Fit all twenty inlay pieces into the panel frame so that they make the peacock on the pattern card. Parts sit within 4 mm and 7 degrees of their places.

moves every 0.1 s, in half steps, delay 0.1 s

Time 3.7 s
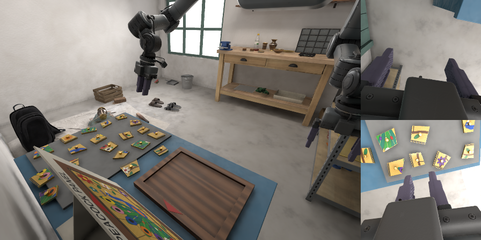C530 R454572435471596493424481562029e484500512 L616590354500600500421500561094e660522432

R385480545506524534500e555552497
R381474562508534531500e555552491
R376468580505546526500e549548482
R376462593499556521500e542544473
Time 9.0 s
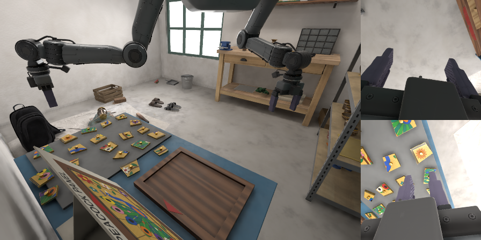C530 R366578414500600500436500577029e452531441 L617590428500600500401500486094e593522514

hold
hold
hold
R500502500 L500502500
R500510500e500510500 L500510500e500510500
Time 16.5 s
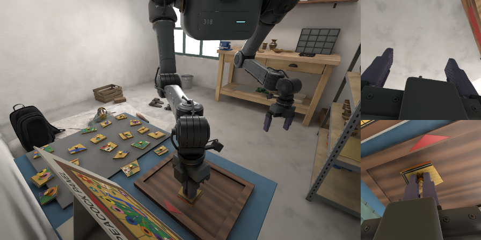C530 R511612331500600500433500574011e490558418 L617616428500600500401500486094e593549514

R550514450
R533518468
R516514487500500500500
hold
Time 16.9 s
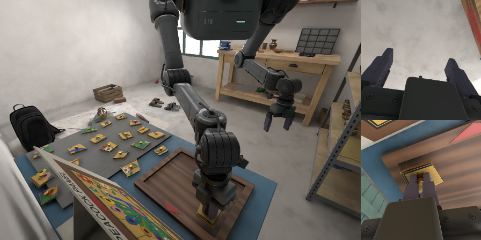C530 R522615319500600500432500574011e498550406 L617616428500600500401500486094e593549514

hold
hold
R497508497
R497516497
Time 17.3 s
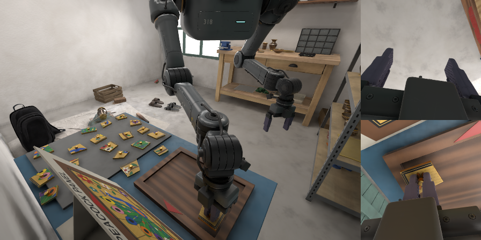C530 R523615319500600500433500574011e498549405 L617616428500600500401500486094e593549514

R499518497
R498518499
R499518497
R500514494500502500518
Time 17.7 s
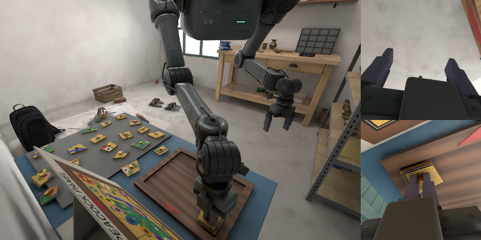C530 R522619318500600500433500574011e499549404 L617616428500600500401500486094e593549514

hold
hold
R500500500
hold
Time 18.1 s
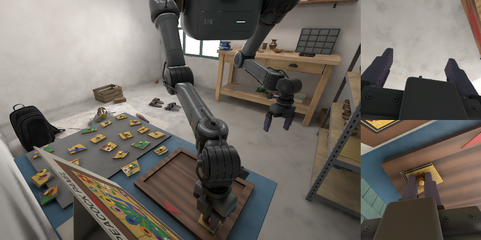C530 R522621317500600500433500574023e499548403 L617616428500600500401500486094e593549514

hold
hold
hold
R497478503
R489454511500498500500
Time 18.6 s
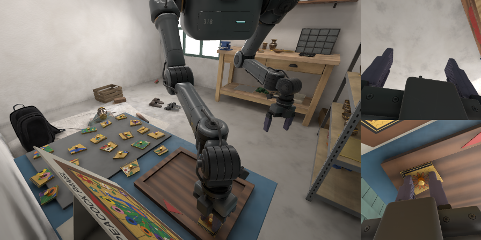C530 R522621317500600500433500574029e499548403 L617616428500600500401500486094e593549514

R467454537500492500500
R445466563500484500500
R431484577502476501500
R426494577503470499500
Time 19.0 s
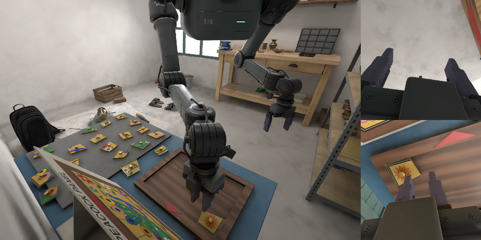C530 R514611327500600499427501568029e493555413 L617616428500600500401500486094e593549514

R424498572501468498500
R421502569500468500500
R419504568501470503500
R418502565502470501500
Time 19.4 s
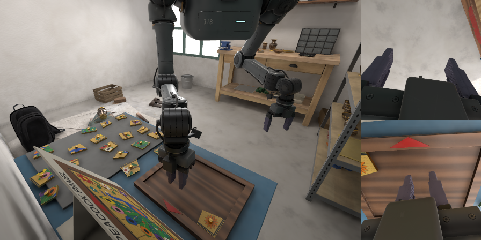C530 R497611343501600499413501549029e485562431 L617616428500600500401500486094e593549514

R417500563502468501500
R416500560502468501500
R414500558500470500500
R413502555500470500500
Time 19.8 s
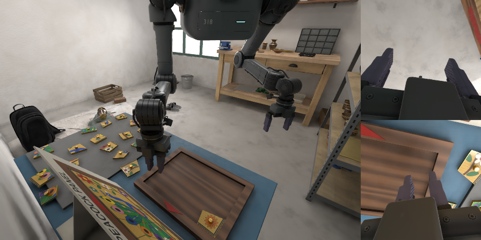C530 R478611357501600500404501526029e483564446 L617616428500600500401500486094e593549514

R411502550502470501500
R406500542502470501500e519498511
R401500525499470502500e514500490
R400500510499470502500e498500471
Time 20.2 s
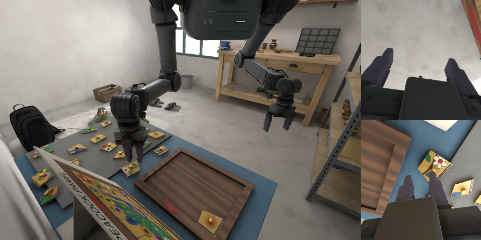C530 R458611368501600500400501503029e487564452 L617616428500600500401500486094e593549514

R402500487500468500500
R404498464500468500500
R411498446499470502500
R420498434499470502500
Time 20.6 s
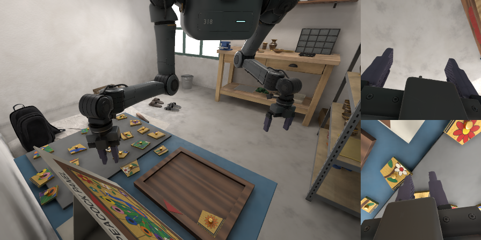C530 R436611364501600500402501479029e484564442 L617616428500600500401500486094e593549514

R433500428499470502500
R444500428499470502500
R460504442500474500500
R474506460500480500500
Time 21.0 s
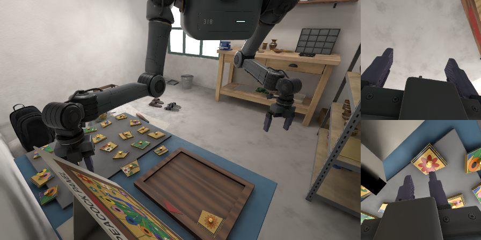C530 R422611348500600500410500457029e470559426 L617616428500600500401500486094e593549514

R489506483
R497502497
hold
hold
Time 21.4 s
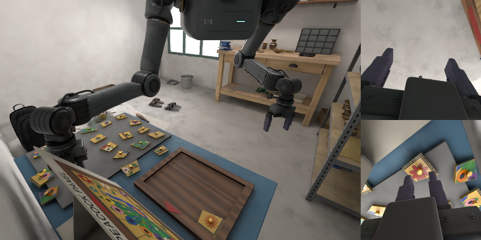C530 R419612345500600500413500451029e465557421 L617616428500600500401500486094e593549514

R503512499
R504526500
R504534500
R503534499
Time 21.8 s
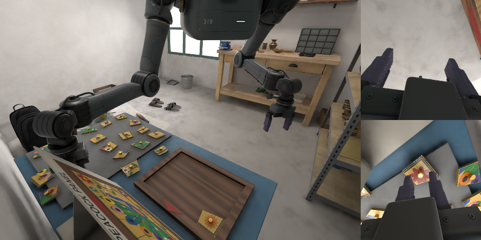C530 R420616345500600500413500451029e465557421 L617616428500600500401500486094e593549514

R500528500
R500520500
R500510500
hold
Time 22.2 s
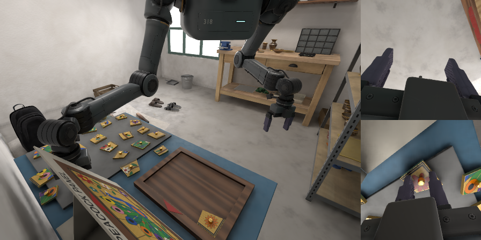C530 R420622345500600500413500451029e463557422 L617616428500600500401500486094e593549514

hold
R500500500500498500471
hold
hold
hold
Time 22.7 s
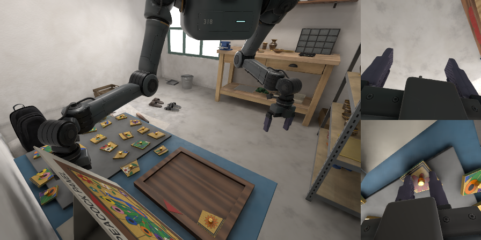C530 R420622345500600500413500450026e463557422 L617616428500600500401500486094e593549514

hold
hold
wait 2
R500488500
R501474503500502500500
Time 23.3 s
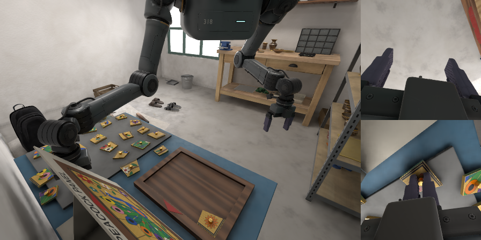C530 R420622345500600500413500450011e463557422 L617616428500600500401500486094e593549514

R507466511500510500500
R511466523500518500500
R517472540500528500500
R524480551500534500500
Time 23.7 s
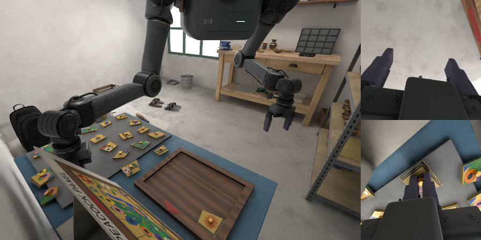C530 R421615347500600500410500457011e467558424 L617616428500600500401500486094e593549514

R528488555500534500500
R533494555502534501500
R536498552502536501500
R539500549500536500500
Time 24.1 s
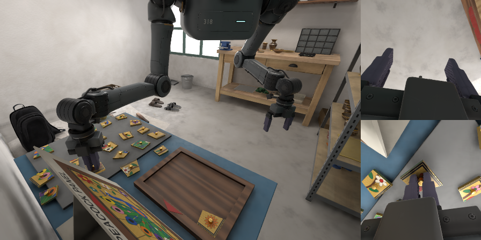C530 R428612359500600500402500482011e476562435 L617616428500600500401500486094e593549514

R543500544501534498500
R549500540501534498500
R555500531500534500500
R557500524500536500500
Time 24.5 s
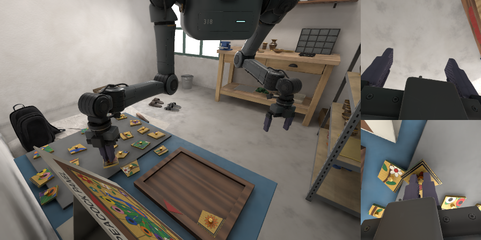C530 R438612369500600500400500510011e484564446 L617616428500600500401500486094e593549514

R559500513500536500500
R563500504500534500500
R562500495500534500500
R561500486501534498500
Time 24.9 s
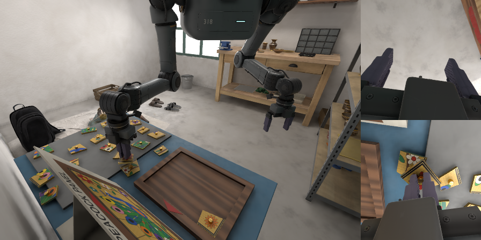C530 R451612372499600500407500537011e486564456 L617616428500600500401500486094e593549514

R558500477501536498500
R556500470500536500500
R552500464500534500500
R549500461500534500500
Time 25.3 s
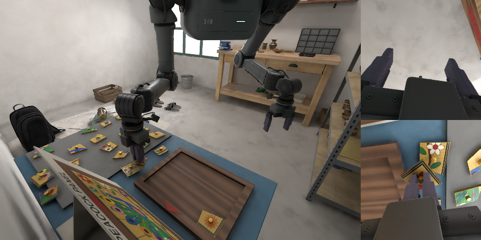C530 R464612368500600500420500561011e483564456 L617616428500600500401500486094e593549514

R546500457498536499500
R539502457498536499500
R534506461500534500500
R525508467500534500500
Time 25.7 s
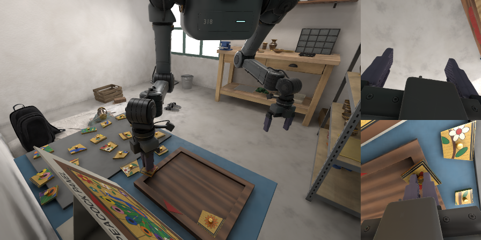C530 R474612358500600500440500580011e480564449 L617616428500600500401500486094e593549514

R517510477500528500500
R511512487500522500500
R504508495498512499500
hold
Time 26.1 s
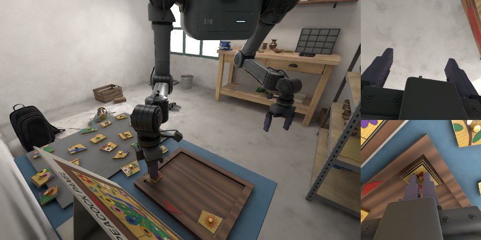C530 R478615353500600500459500591011e480564443 L617616428500600500401500486094e593549514

R500500500
hold
hold
R499504502
R499510502
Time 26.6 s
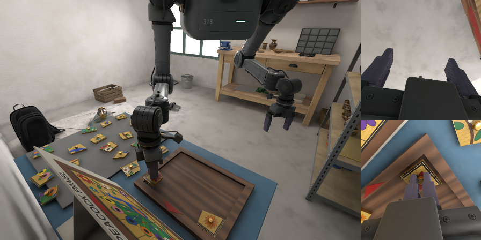C530 R478615353500600499460501592011e480564443 L617616428500600500401500486094e593549514

R499516502
R500518500
R497516501
R494512500502500501519
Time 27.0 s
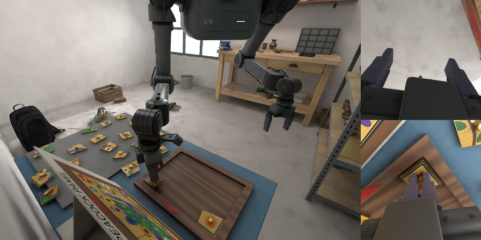C530 R478618353500600499460500592011e481564443 L617616428500600500401500486094e593549514

hold
hold
R498502499
hold
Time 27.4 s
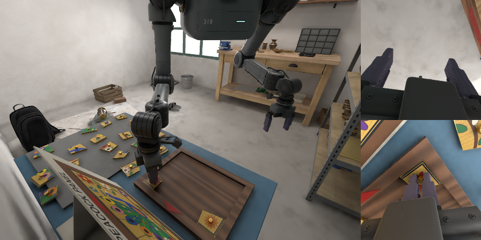C530 R478620353500600500460500592011e481564443 L617616428500600500401500486094e593549514

hold
hold
hold
hold
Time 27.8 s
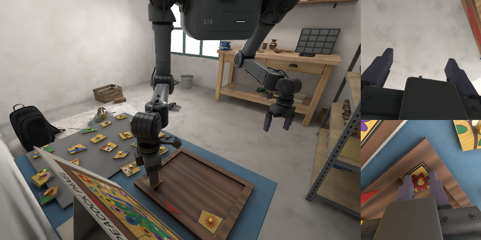C530 R477620353500600500460500592030e481564443 L617617428500600500401500486094e593549514

hold
R499478504
R491458512498498499500
R470458536500494500500
R448470560500490500500
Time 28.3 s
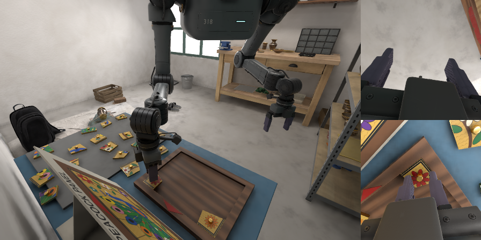C530 R477615354500600499460500591030e480564444 L617616428500600500401500486094e593549514

R434484567500484500500
R427494565500480500500
R417498550500478500500
R411500539502478501500
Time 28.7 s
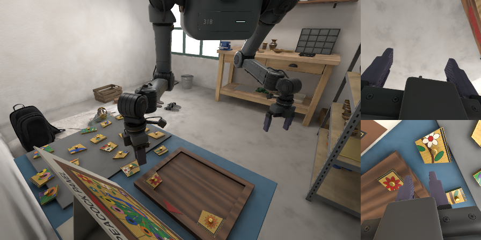C530 R463611368500600499449501586030e481564456 L617617428500600500401500486094e593549514

R406500523502480501500
R402500504500480500500
R406500484500478500500
R410500466501478503500
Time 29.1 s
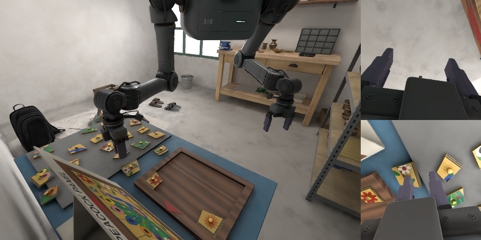C530 R442611374500600499436501577030e483564454 L617616428500600500401500486094e593549514

R414498449501478503500
R422498439500480500500
R433500432500480500500
R445500435499480502500
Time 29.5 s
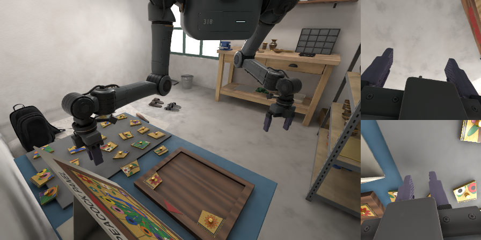C530 R423611364500600500424500565030e474563438 L617616428500600500401500486094e593549514

R459504449499482502500
R475508465500486500500
R489506483
hold
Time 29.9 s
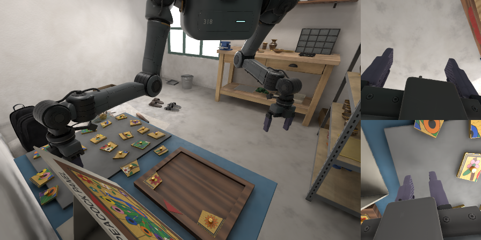C530 R414612352500600501416500554030e466559426 L617616428500600500401500486094e593549514

hold
hold
hold
B500504497
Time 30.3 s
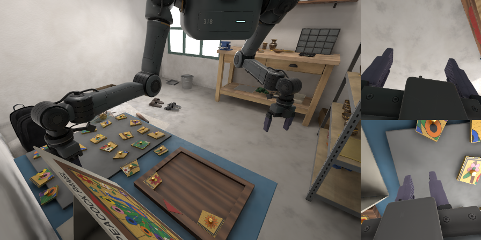C530 R413612352500600500415500553030e466559425 L617616428500600500401500486094e593549514

B501514490
B502527480
B503540470
B504550462
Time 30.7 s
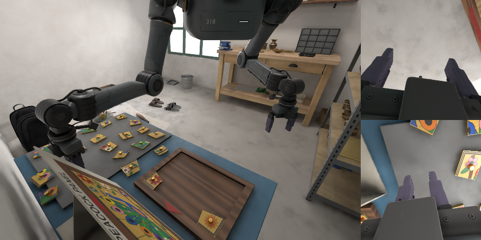C530 R415612356500600500417500556030e470559428 L621617426500600500401500490094e601549513

B505556457
B505558456
B505557458
B505552462
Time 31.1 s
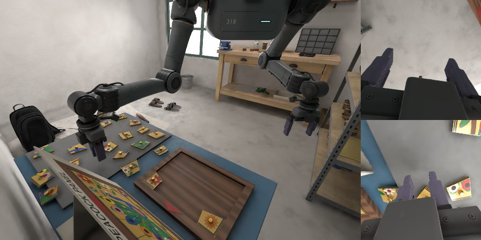C530 R427612374500600500425500566030e490559438 L640617417500600500400500502094e630549505

B504542468
B502530476
B501516487
hold
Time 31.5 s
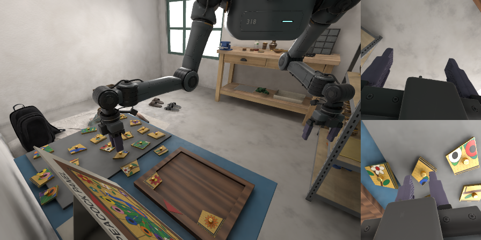C530 R438613386500600500432500573030e507559445 L655616408500600500401500512094e652549497

hold
hold
hold
hold
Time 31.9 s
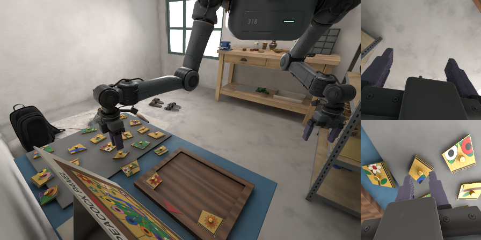C530 R437612387500600500433500574030e507559445 L654617407500600500401500513094e653549496

hold
hold
R500512500
R503526499
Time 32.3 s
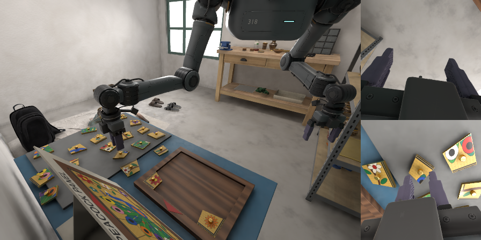C530 R438612387500600500432500574030e507559445 L654616407500600500401500513094e653549496

R503532499
R500534500
R500528500
R500520500
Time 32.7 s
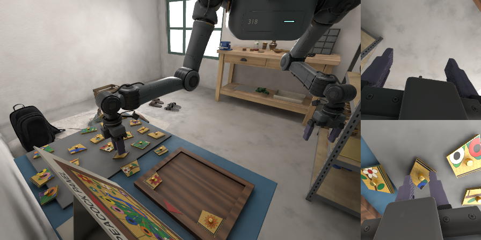C530 R438619387500600500432500574030e507559445 L655616407500600500401500513094e654549496

hold
R500502500
R500500500499500502470
hold
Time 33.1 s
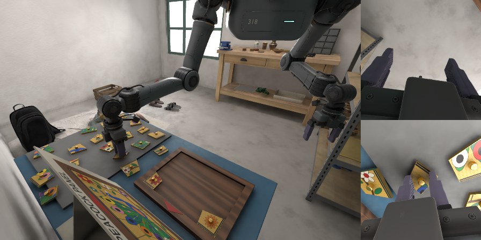C530 R438621387500600500432500574030e507558445 L654616407500600500401500513094e654549496

hold
hold
hold
hold
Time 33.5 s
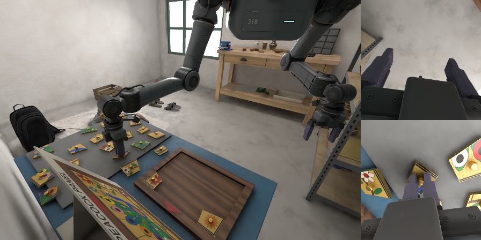C530 R438622387499600500432500574011e508559445 L654616407500600500401500513094e654549496

hold
hold
R503476497
R514454490
R538454472500492500500
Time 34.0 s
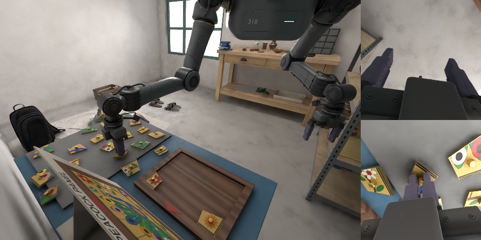C530 R439618387499600500433500574011e508559445 L654616407500600500401500513094e654549496

R566466454501482498500
R583482443501476498500
R584492440500472500500
R584498442500468500500
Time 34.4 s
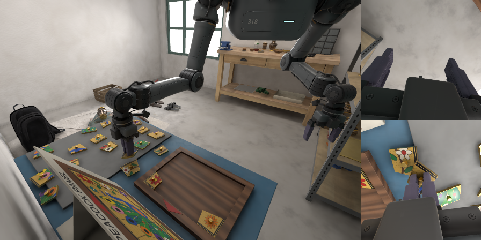C530 R454612376500600500423500563011e513560444 L655616407500600500401500513094e654549496

R584498442498468499500
R582498439499468497500
R583500437501468498500
R583500437500470500500
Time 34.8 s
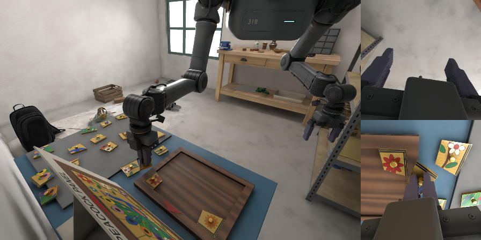C530 R472611363500600500409500542011e517560441 L655616407500600500401500513094e654549496

R582500439498470499500
R582500439498468499500
R581498436500468500500
R578498433500468500500
